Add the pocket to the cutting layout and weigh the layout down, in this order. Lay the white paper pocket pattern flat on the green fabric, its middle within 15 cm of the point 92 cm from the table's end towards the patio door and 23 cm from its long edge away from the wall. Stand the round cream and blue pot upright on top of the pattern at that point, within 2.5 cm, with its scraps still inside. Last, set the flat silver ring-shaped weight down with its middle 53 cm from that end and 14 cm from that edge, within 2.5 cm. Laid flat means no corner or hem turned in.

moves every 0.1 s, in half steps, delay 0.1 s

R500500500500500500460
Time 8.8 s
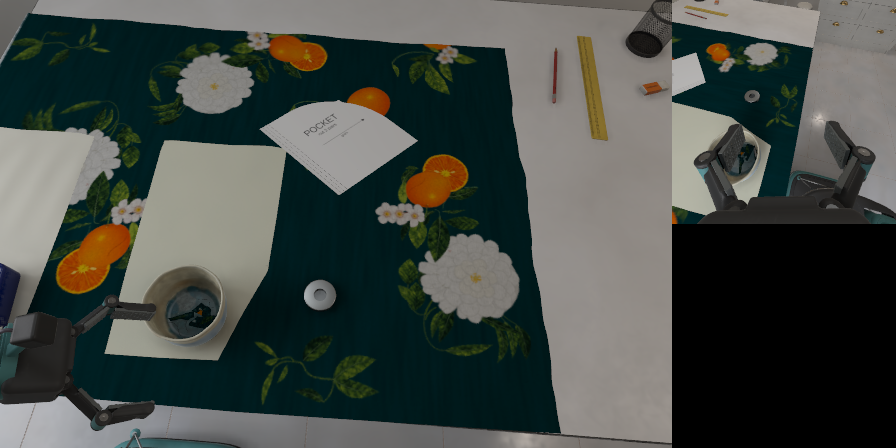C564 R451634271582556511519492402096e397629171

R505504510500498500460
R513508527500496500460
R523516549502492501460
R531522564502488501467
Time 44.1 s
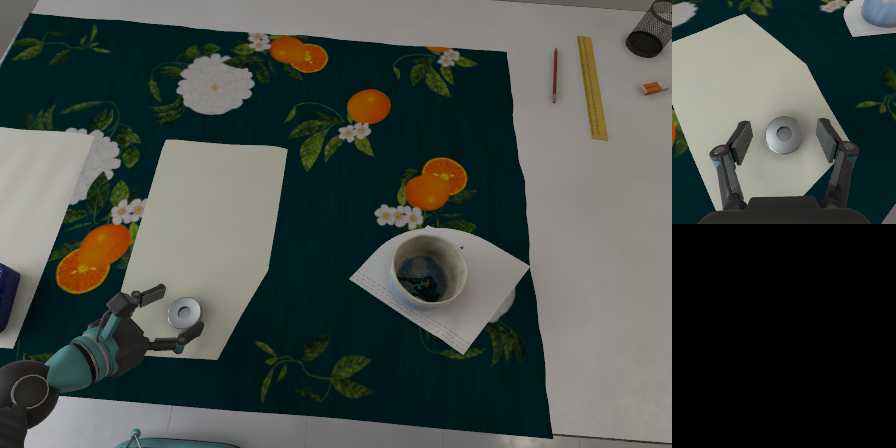C564 R440677296553560561576500435080e393630166

R488416486
R488416486
R489426488
R491438489
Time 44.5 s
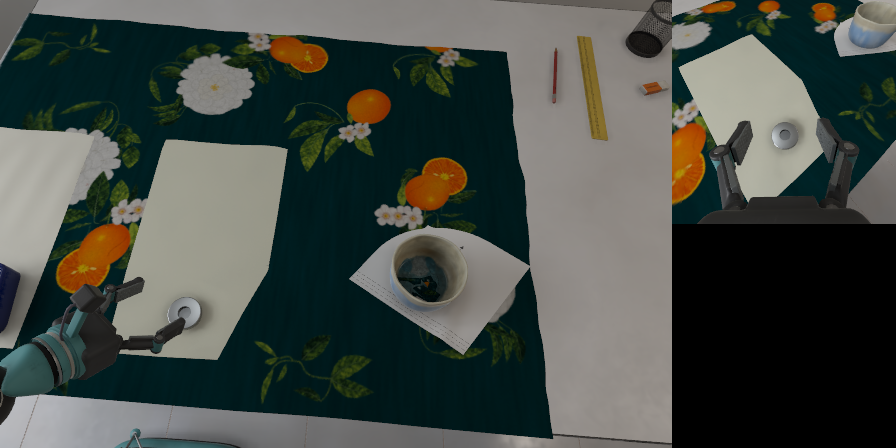C564 R438660294552560561576500435080e393632163

R492454491
R495470494
hold
hold
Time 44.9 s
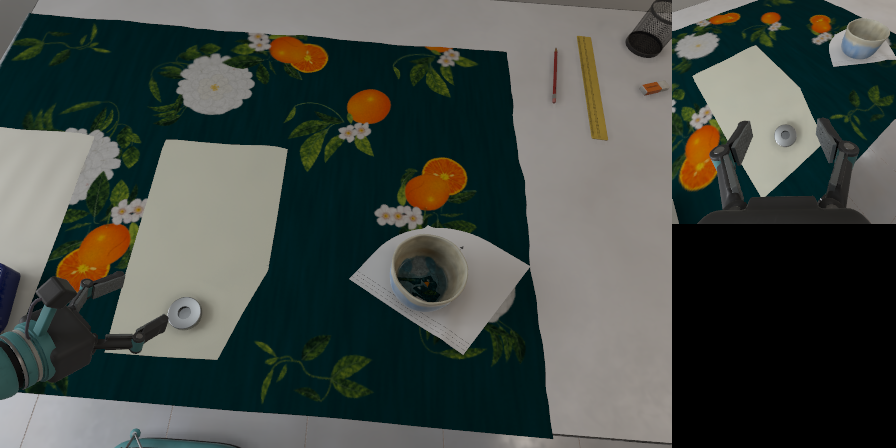C564 R436652292552560561576500435080e394632162

hold
hold
hold
hold
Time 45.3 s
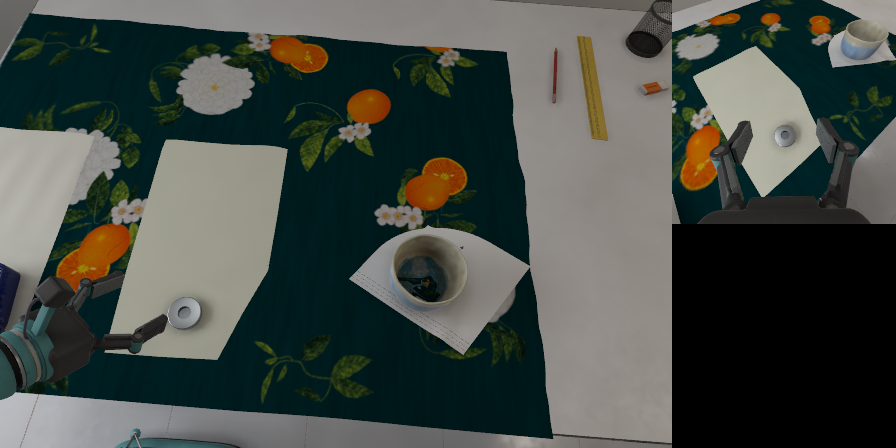C564 R436652292552560561576500435080e394632162

hold
hold
hold
hold
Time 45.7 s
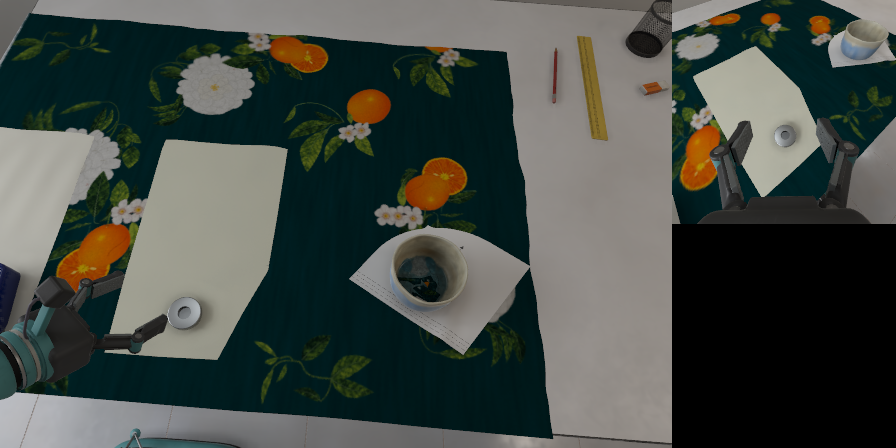C564 R436652292553560561576499435080e394632162

done
